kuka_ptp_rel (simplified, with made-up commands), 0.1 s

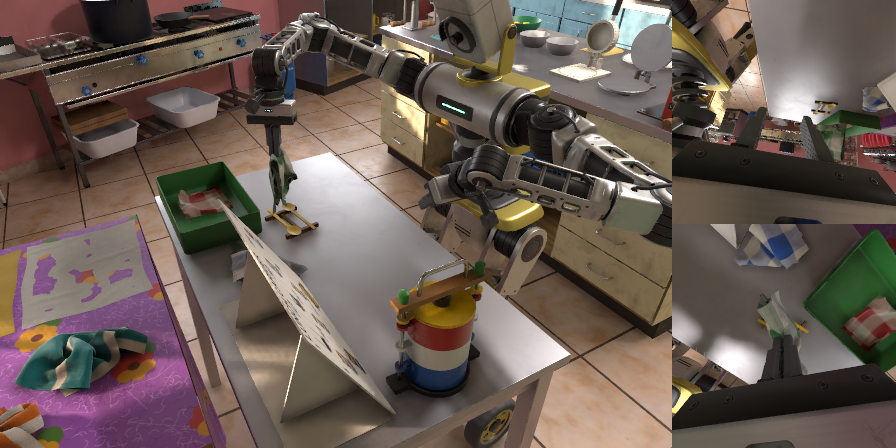R joints 123 47 -114 96 -68 84 -5, 469 -227 234, 6 6 -100, 75 -66 0, 3. L joints 68 78 -61 134 125 -67 -49, 278 140 207, -13 -70 -71, 98 -18 0, 48. Torso joints 426. Base. Camera 920 800 757, -43 -71 -56, -84 53 -4

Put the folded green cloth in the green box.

R: PTP_REL {A1 -0.36, A2 -0.49, A3 -0.35, A4 -2.20, A5 -0.20, A6 0.04, A7 2.22}
R: GRIP(3.7)
L: PTP_REL {A1 -0.02, A2 0.05, A3 0.00, A4 0.00, A5 0.03, A6 0.01, A7 -0.06}
